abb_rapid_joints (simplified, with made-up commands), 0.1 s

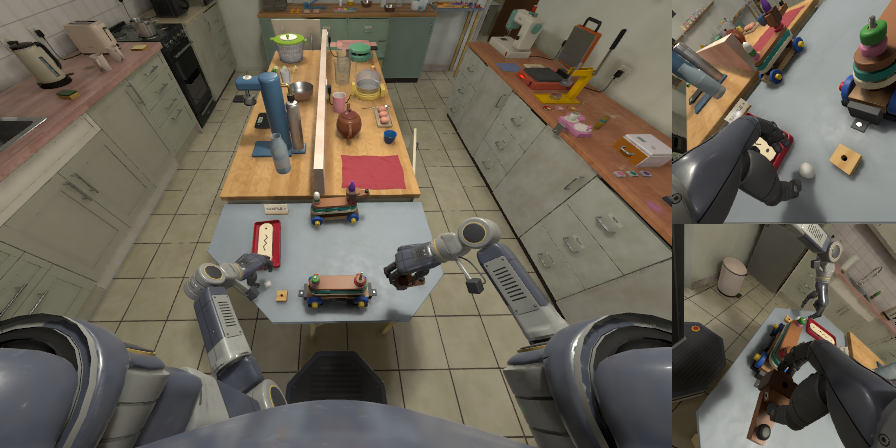R joints 82 42 -93 103 77 -86 -72, 349 -193 187, 0 0 -100, -2 100 0, 45, tips 15 17 124, 24 76 126, 6 77 125, -10 42 56, -22 42 51. L joints 79 -12 -45 97 25 -71 -64, 398 246 79, 0 -1 -100, -91 41 0, 47, tips 15 -16 125, 24 -78 125, 6 -78 125, -10 -40 66, -21 -39 59. Torso joints 763. Base. Head 0 54. Camera 105 -1 794, 58 0 -81, 0 -100 0
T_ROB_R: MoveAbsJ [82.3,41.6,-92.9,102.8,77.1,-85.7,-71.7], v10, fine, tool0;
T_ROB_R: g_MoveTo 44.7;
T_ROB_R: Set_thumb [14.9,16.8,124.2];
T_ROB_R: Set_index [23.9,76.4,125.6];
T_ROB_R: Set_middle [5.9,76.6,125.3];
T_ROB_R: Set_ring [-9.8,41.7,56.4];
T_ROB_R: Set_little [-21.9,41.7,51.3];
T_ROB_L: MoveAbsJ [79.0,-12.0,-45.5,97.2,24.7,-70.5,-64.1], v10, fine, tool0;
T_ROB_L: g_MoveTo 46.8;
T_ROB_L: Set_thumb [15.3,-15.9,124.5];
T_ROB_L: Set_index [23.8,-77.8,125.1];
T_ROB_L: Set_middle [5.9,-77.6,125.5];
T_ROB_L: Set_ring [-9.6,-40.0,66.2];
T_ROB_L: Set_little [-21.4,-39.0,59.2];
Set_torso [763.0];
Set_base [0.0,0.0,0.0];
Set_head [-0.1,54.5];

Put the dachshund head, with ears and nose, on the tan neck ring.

T_ROB_R: MoveAbsJ [75.6,44.4,-86.7,107.9,79.6,-88.1,-62.2], v300, fine, tool0;
T_ROB_R: g_MoveTo 29.7;
T_ROB_R: Set_thumb [16.1,37.6,120.2];
T_ROB_R: Set_index [22.8,65.8,124.0];
T_ROB_R: Set_middle [5.6,65.8,122.1];
T_ROB_R: Set_ring [-10.6,42.4,55.6];
T_ROB_R: Set_little [-21.8,41.6,50.5];
T_ROB_L: MoveAbsJ [79.0,-13.7,-44.3,93.5,23.5,-64.5,-64.5], v200, fine, tool0;
T_ROB_L: Set_thumb [15.4,-15.9,124.5];
T_ROB_L: Set_index [23.7,-77.9,125.0];
T_ROB_L: Set_middle [5.9,-77.7,125.4];
T_ROB_L: Set_ring [-9.7,-40.1,66.3];
T_ROB_L: Set_little [-21.3,-39.0,59.2];
Set_base [0.1,0.0,0.0];
Set_head [-0.1,54.4];
